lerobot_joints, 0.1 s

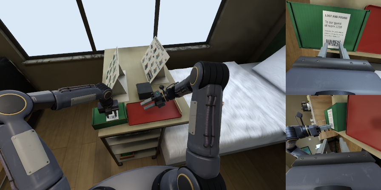R joints 0 45 -23 94 -119 -77 127, 489 -119 145, 0 91 -42, 0 -42 -91, 40. L joints 7 50 35 93 -54 62 55, 500 88 89, 3 0 -100, 3 -100 0, 38. Torso joints 533. Base. Head -12 47. Camera 53 -17 727, 67 -14 -73, -21 -98 0
{"right_j1.pos": 0.1, "right_j2.pos": 45.2, "right_j3.pos": -22.9, "right_j4.pos": 94.2, "right_j5.pos": -119.4, "right_j6.pos": -77.2, "right_j7.pos": 127.4, "right_grip.pos": 36, "left_j1.pos": 7.3, "left_j2.pos": 50.3, "left_j3.pos": 34.6, "left_j4.pos": 93.2, "left_j5.pos": -54.3, "left_j6.pos": 61.7, "left_j7.pos": 54.5, "left_grip.pos": 35, "t1.pos": 533.4, "forward.pos": 0.0, "left.pos": 0.0, "turn_left.pos": 0.0, "pan.pos": -12.0, "tilt.pos": 47.0}

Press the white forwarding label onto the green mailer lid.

{"right_j1.pos": 0.1, "right_j2.pos": 45.2, "right_j3.pos": -22.9, "right_j4.pos": 94.3, "right_j5.pos": -119.4, "right_j6.pos": -77.1, "right_j7.pos": 127.3, "right_grip.pos": 36, "left_j1.pos": 9.3, "left_j2.pos": 46.3, "left_j3.pos": 36.9, "left_j4.pos": 91.0, "left_j5.pos": -51.1, "left_j6.pos": 66.1, "left_j7.pos": 49.7, "left_grip.pos": 35, "t1.pos": 534.1, "forward.pos": 0.0, "left.pos": -0.2, "turn_left.pos": 0.0, "pan.pos": -12.1, "tilt.pos": 47.0}
